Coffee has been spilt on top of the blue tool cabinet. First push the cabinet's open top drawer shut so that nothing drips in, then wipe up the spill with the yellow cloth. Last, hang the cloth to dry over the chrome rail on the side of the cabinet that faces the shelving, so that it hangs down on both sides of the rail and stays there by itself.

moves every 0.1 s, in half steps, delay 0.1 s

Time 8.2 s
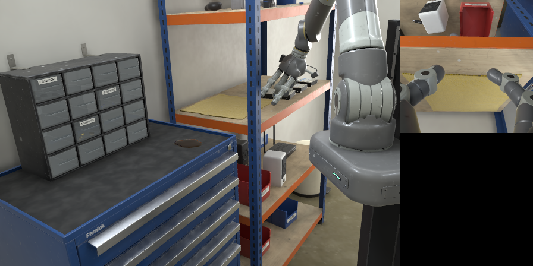C520 R573594614467591524438498421064t500455675i530624657m500542678r470624657e599478512

R412514560511492514500
R412516560511492514500
R413516556511494514500
R417514553511494514500e504542548
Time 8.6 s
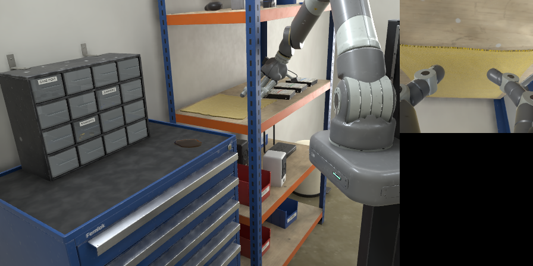C520 R555596628457586528443498418064t500455675i530624657m500542678r470624657e599486523

R430518544508494511500e502540543
R448524535505496507500
R460528523
R471526515
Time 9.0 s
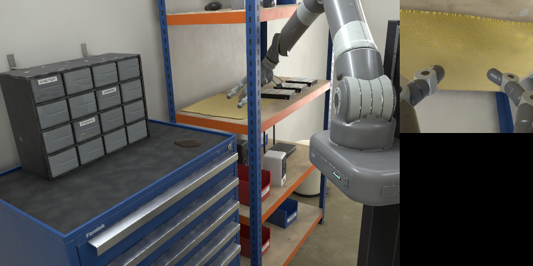C520 R542600637451582530446498416064t500455675i530624657m500542678r470624657e599495533

R485518508
hold
hold
hold
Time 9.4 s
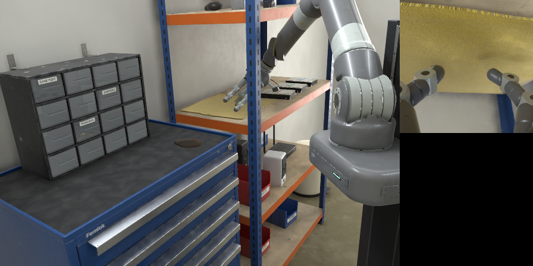C520 R539604639450581530446498416064t500455675i530624657m500542678r470624657e597498536

R498500499
R498500499
hold
R498500499
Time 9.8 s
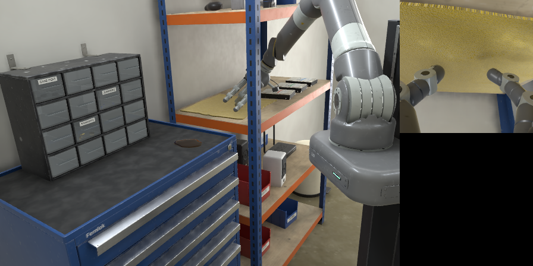C520 R538604639450581530446498416064t500455675i530624657m500542678r470624657e597498536

hold
hold
hold
R500502500
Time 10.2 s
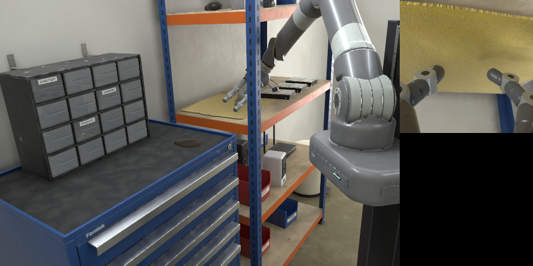C520 R538604639450581530446498416064t500455675i530624657m500542678r470624657e597498536

R500508500
R500512500
R501512498
R501510498
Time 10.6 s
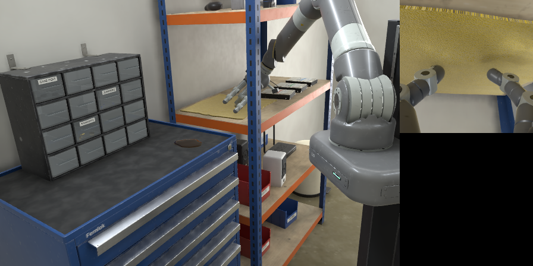C520 R538606639450581530446498416064t500455675i530624657m500542678r470624657e597499537

R500510500
R500510500
R500510500
R501510498
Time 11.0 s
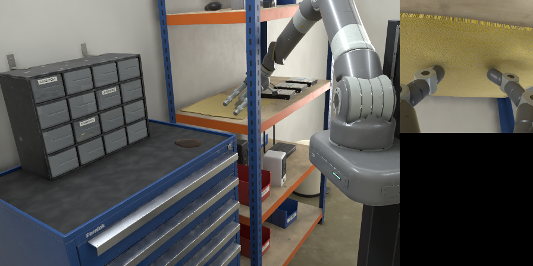C520 R538608639450581530446498416064t500455675i530624657m500542678r470624657e598500537

R500500500
Rt500500501
hold
hold
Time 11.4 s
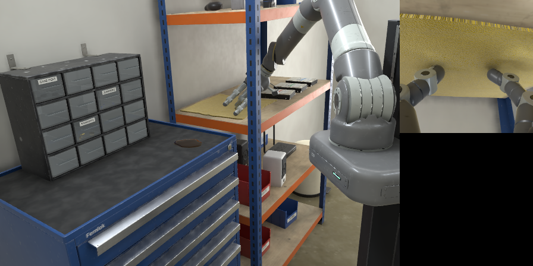C520 R538608639450581531446498416064t500455676i530624657m500542678r470624657e598500538

hold
hold
Rt500501500m500499500
R498502499t500505500m500495500
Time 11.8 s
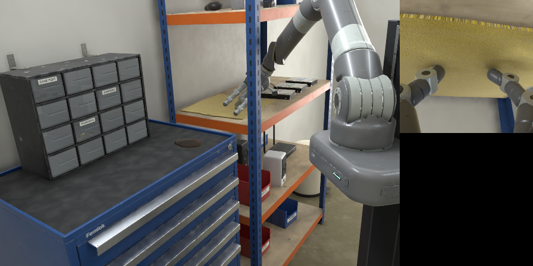C520 R538608639450581531446498416064t500455676i530624657m500542678r470624657e598500538

R498504499
Rt500505500m500495500
R497504501t500505500m500495500
R497506501t500505500m500495500
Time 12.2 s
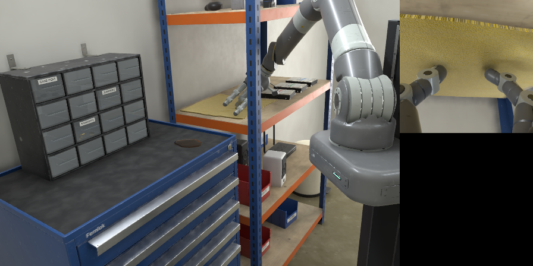C520 R538608639450581531446499416056t500459676i530624657m500538678r470624657e598500538

Rt500506500m500495500
R496506498m500495500
Rt500506499m500495500
R496508498t500506499m500495500
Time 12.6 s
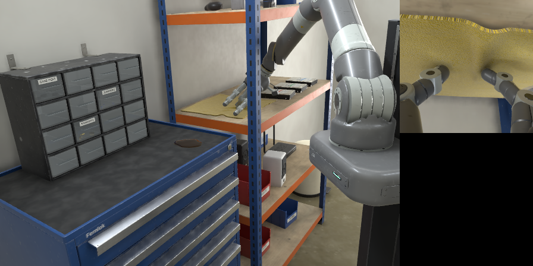C520 R538608639450581531446499416046t500463676i530624657m500532678r470624657e597500538

Rt500506500m500495500
Rm500495500
Rt500505500m500495500
Rt500505500m500495500
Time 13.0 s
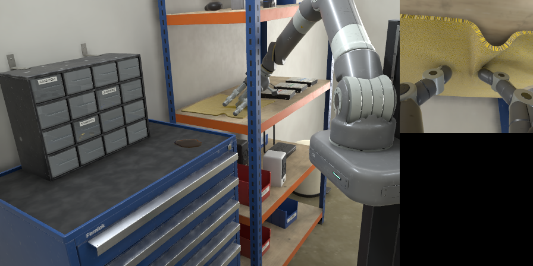C520 R538608640450581531446499416038t500466676i530624657m500528678r470624657e597500538

R496508498t500506500m500495500
Rm500495500
Rt500506500m500495500
Rt500506500m500495500
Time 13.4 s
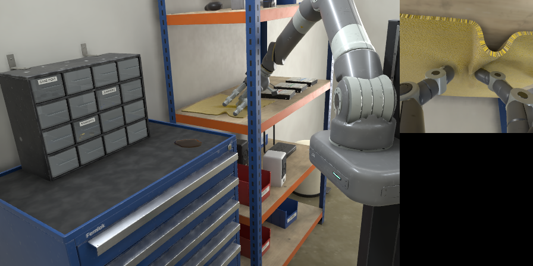C520 R538608640450581531446499416028t500471676i530624657m500522678r470624657e597500538

Rt500506500m500495500
R497510496t500506500m500495500
Rt500506500m500495500
Rt500506500m500495500
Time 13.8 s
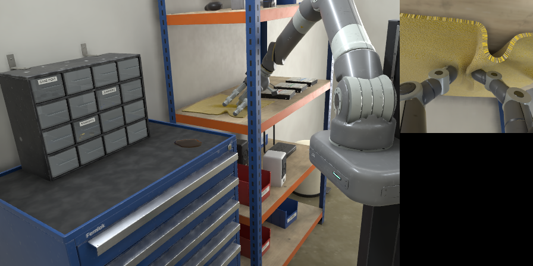C520 R538608640450581532446499416019t500475676i530624657m500517678r470624657e597500538

Rt500506500m500494500
R496510498497500501500t500507499m500494499
Rt500507499m500494499
R497510496t500502499m500493499
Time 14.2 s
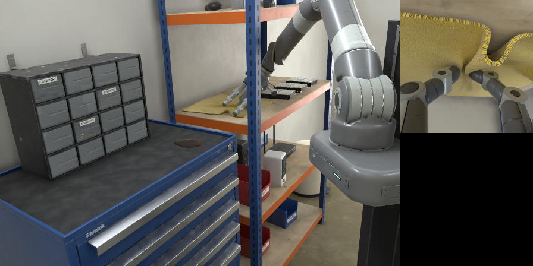C520 R538608640450581532446499416011t500479677i530624657m500514679r470624657e597500538

Rt500507497i500499501m500489495r500499501
Rt500518493i500494505m500475487r500494505
Rt500526488i500493506m500464478r500493506
Rt500527487i500492506m500462476r500492506
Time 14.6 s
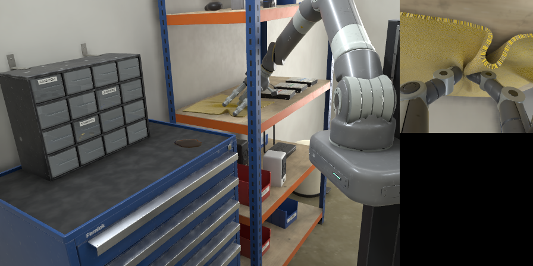C520 R538608639450581531446499416004t500482675i530623658m500509677r470623658e598500538

Ri500492506r500492506
Ri500492506r500492506
Ri500492506r500492505
Rr500492505
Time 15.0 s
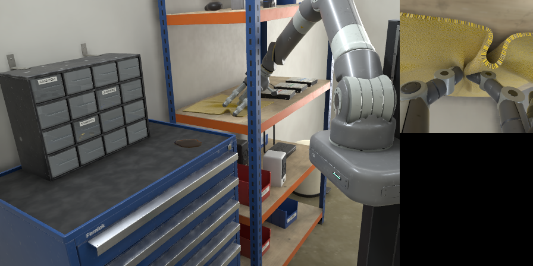C520 R538608639450581530446498416002t500483675i530618662m500509677r470612667e598500538

Ri500492506r500492505
R500500500500500500500r500492505
R505496498i500492505r500492504
R514490498504500497500i500492505r500493504
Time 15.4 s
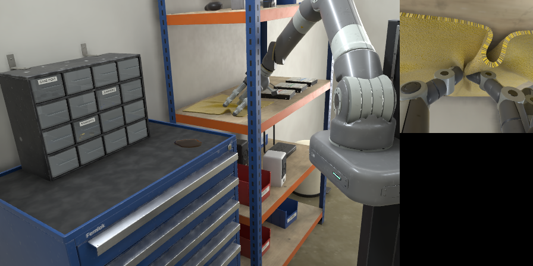C520 R538608639449581529446496416002t500484675i530614665m500509677r470602673e597500538

R528478491504502497500i500492505r500494503
R541464484501504498500i500492505
R553460472495510497500t500523489i500492505m500466479
R562464459487520496500t500519492i500492504m500471484r500498501
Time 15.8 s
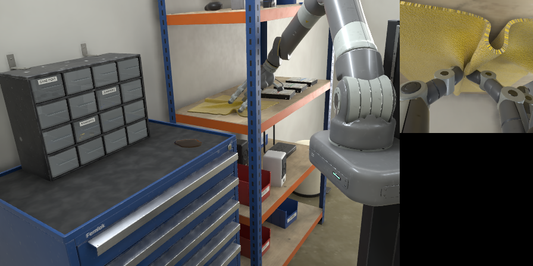C520 R543603637451581531444498417002t500484675i530606670m500509677r470596676e600496534

R569468449481526493500t500517493i500491504m500475487
R573470444479530492500t500519492i500493503m500471484r500499500
R578470444479530492500t500522490m500468481
R578470444479530492500t500525488m500464478
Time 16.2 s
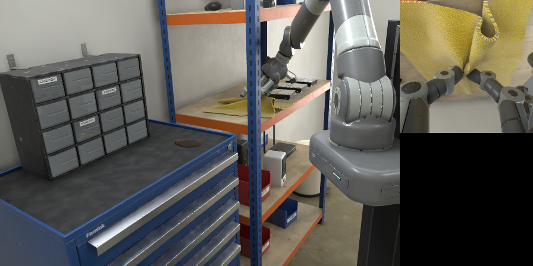C520 R560595625461587529428491431002t500483675i530595676m500509677r470593677e599485522

R576470443477532491500t500526487m500463476
R576472443477532491500r500501500e477472456
R572472446477530491500e475476459
R565470447479530492500
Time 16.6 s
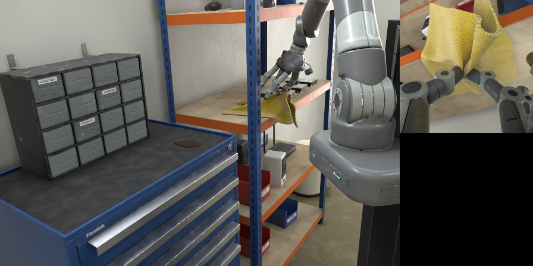C520 R577589612472593524413486452001t500484675i530594676m500508677r470594677e596477511

R556470452481532493500
R544470454482534496500
R531470459484536497500
R524470463484536497500
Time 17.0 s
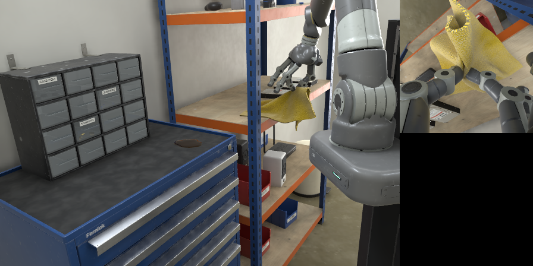C520 R589583602480596518404484477001t500484675i530594676m500508677r470595677e594473502

R517470464486536498500
R512472466487536498500
R505472467489536499500
R503472470491536500500t500523489m500467480r500499500
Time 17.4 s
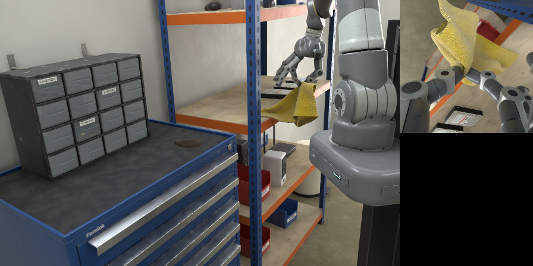C520 R592576594485598514401484505001t500484675i530594676m500508677r470595677e593470495

R499472471491536500500t500524488m500465478
R496472471491536500500t500523489m500467480
R494470471491536500500t500519491i500499501m500472484
R494470471491536500500t500521490m500468482
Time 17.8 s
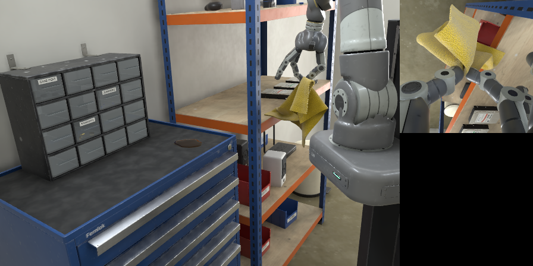C520 R592570587488599512407485533001t500484675i530594676m500508677r470593677e593468488

R491470467491536500500t500519491m500472484
R489470462491536500500t500522489m500468481
R488468456492536498500t500524488m500465478r500501500
R485464453493536497500t500525487i500501499m500463477
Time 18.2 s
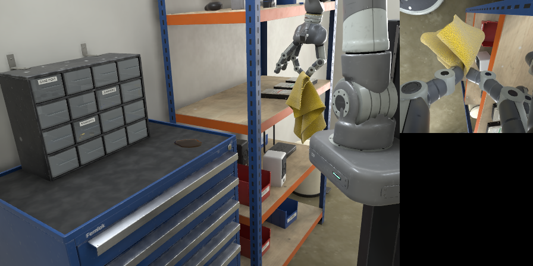C520 R590564580490599509418487555001t500484675i530594677m500508677r470593677e593466480

R481462447491536496500
R477460440490536493500
R472456429491534491500
R466452417490532489500
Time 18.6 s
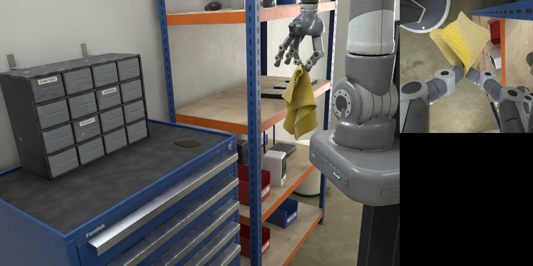C520 R586556569496600506436493576001t500484675i530594676m500508677r470595677e595464469

R458454411490530489500
R449456416490530489500
R435464422491530491500
R422472432493532492500e496502480
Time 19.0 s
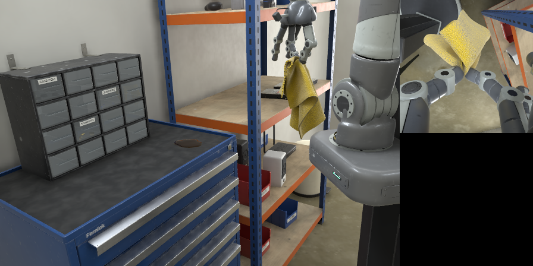C520 R576545548505600500459502591001t500484675i530595676m500508677r470595677e599465455

R410484443494532495500
R398494458496532498500
R392502471497532501500
R392506480499530502500
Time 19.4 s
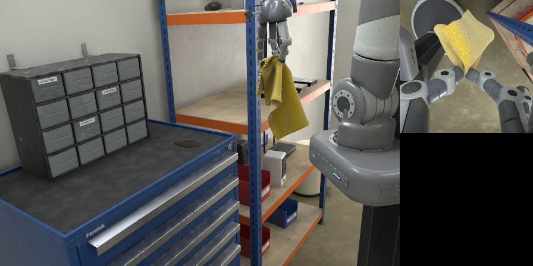C520 R558542538508600497479505598000t500484675i530595676m500508677r470595677e598465453

R392510484501528503500
R392512486502528505500
R392512486504528506500
R392512486505528504500
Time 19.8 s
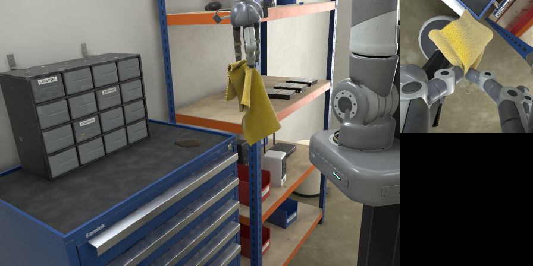C520 R532544534506600496505504600000t500484675i530595676m500508677r470595677e593464461

R392512486503528504500
R391512488502528505500
R391512488504530506500
R392510486505530504500
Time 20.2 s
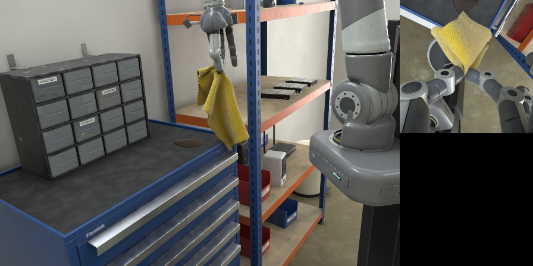C520 R508547531504600497526502596000t500484675i530595676m500508677r470595677e585465472

R394516485503530504500
R397528488503532504500e445520551
R411544491504534502500
R429560495504536502500
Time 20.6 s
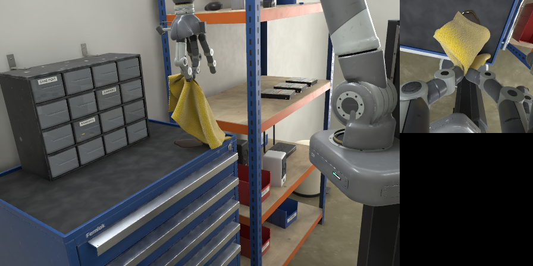C520 R488550528503600499546500589000t500484675i530595676m500508677r470595677e573469483

R449574496503536499500
R467584500504536497500
R482594505502536496500
R491598505502536496500
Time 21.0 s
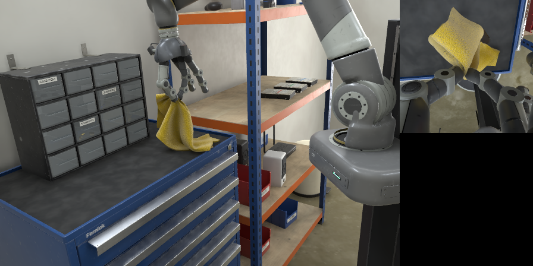C520 R476568527506600500571496571000t500484675i530595676m500508677r470595677e561474490

R495596506503534495500e466526526
R494588504503530495500
R496578503501520498500
R500570500500508500500
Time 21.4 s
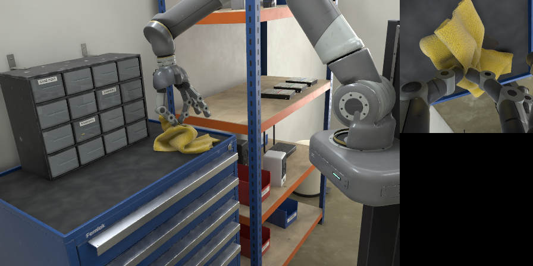C520 R474586528510600499584492553000t500484675i530595676m500508677r470595677e553480495

R502558501
R500544500
R501528498
hold
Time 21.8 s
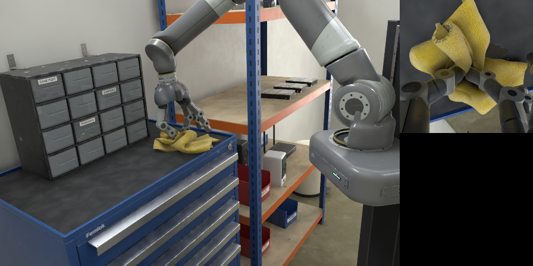C520 R474600528510599498586492550000t500484675i530595676m500508677r470595677e548484498

hold
hold
hold
hold
